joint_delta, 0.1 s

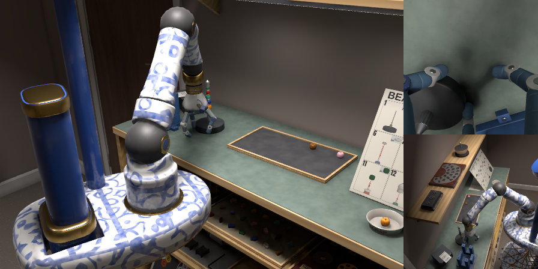R joints -40 37 16 96 -12 49 -81, 365 388 21, 0 0 -100, -79 61 0, 72, tips 0 -44 144, 36 21 143, -42 19 144. Torso joints 552. Base. Camera -230 -987 694, 37 83 -42, 90 -43 -5

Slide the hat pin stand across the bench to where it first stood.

R496448509547510503519499t500502500i500500500m494491498
